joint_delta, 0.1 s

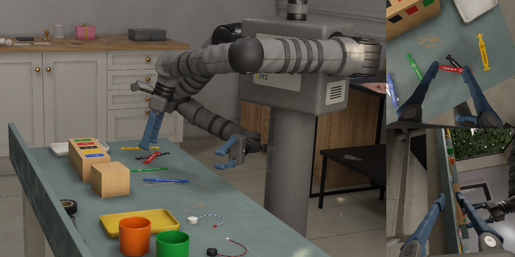R joints -4 52 -100 126 45 100 165, 195 -133 2, 96 29 0, 0 0 100, 30. L joints 93 -18 -103 85 -118 76 -156, 370 -286 60, 13 -24 -96, -88 -48 0, 66. Camera 1674 1127 598, -71 -66 -25, -69 72 3

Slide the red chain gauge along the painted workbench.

L466495476489475481515500
